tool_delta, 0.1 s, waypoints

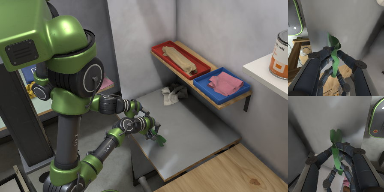R -18 985 896, 30 88 38, -79 45 -41, 0, tips 0 -9 146, 12 7 147, -12 7 148. L -61 985 969, 47 88 6, 77 -44 46, 0, tips 0 10 147, 12 -5 148, -12 -7 148. Base. Camera 1997, -4 64 77, 100 7 0

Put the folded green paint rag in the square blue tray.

R503460485489500501500t500520490i500485493m500484492 L489541487510500498500t500480490i500517492m500517492 B500500500
